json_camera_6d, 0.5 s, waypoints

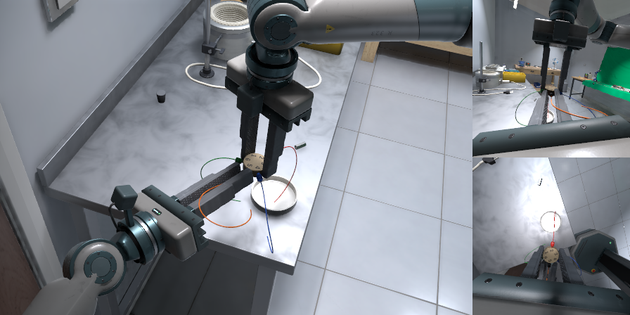R 36 4 780, -6 70 71, 67 55 -50, 39. L 5 28 764, 74 -45 50, 66 33 -68, 17. Camera 717, 6 -70 -71
{"right": {"position": [0.036, 0.004, 0.780], "rotation": [0.741, -0.448, 0.499, 0.669, 0.555, -0.495], "gripper": 0.039}, "left": {"position": [0.005, 0.028, 0.764], "rotation": [-0.140, -0.830, -0.540, 0.658, 0.330, -0.677], "gripper": 0.017}}

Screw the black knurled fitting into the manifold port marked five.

{"right": {"position": [0.036, 0.004, 0.780], "rotation": [0.741, -0.448, 0.499, 0.669, 0.554, -0.495], "gripper": 0.000}, "left": {"position": [0.005, 0.027, 0.764], "rotation": [-0.180, -0.851, -0.494, 0.648, 0.275, -0.710], "gripper": 0.000}}
